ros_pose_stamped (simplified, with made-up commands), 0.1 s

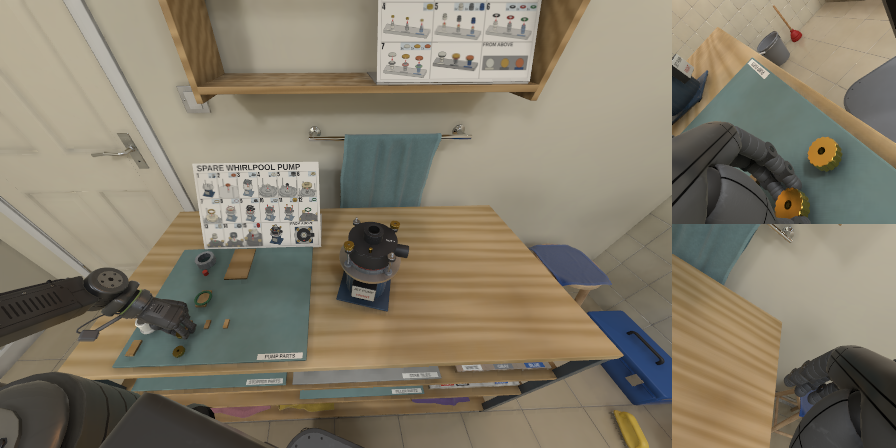R 418 -384 383, 0 0 -100, 100 0 0, 81, tips 13 -10 103, 18 89 104, 3 90 105, -11 90 102, -24 88 86. L 237 480 23, 0 0 -100, -25 97 0, 17, tips 13 -25 104, 20 -54 105, 5 -56 105, -8 -33 50, -18 -33 44. Base. Head 18 42. Camera 131 26 615, 71 23 -67, 31 -95 0
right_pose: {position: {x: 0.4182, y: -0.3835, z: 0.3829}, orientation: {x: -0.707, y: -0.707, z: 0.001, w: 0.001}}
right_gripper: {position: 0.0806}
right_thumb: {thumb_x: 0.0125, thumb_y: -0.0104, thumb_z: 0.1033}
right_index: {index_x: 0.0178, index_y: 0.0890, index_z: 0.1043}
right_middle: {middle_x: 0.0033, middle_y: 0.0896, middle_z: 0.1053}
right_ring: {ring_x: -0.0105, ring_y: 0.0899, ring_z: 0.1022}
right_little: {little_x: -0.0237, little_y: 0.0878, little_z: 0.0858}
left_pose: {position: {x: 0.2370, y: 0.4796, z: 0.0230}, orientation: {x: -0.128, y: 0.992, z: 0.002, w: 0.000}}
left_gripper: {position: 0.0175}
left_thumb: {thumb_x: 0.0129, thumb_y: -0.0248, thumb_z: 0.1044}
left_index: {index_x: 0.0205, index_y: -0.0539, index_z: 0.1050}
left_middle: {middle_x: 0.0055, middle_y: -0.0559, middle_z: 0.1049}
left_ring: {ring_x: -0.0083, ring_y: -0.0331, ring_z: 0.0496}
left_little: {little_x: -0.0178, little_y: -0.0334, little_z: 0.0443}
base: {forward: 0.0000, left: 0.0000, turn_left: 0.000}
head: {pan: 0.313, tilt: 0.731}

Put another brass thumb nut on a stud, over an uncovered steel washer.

right_pose: {position: {x: 0.4181, y: -0.3836, z: 0.3830}, orientation: {x: -0.707, y: -0.707, z: 0.000, w: 0.002}}
left_pose: {position: {x: 0.2380, y: 0.4790, z: 0.0234}, orientation: {x: -0.128, y: 0.992, z: 0.002, w: 0.000}}
left_gripper: {position: 0.0027}
left_thumb: {thumb_x: 0.0140, thumb_y: -0.0359, thumb_z: 0.1013}
left_index: {index_x: 0.0195, index_y: -0.0491, index_z: 0.1039}
left_middle: {middle_x: 0.0055, middle_y: -0.0498, middle_z: 0.1029}
left_ring: {ring_x: -0.0083, ring_y: -0.0342, ring_z: 0.0482}
left_little: {little_x: -0.0179, little_y: -0.0344, little_z: 0.0429}
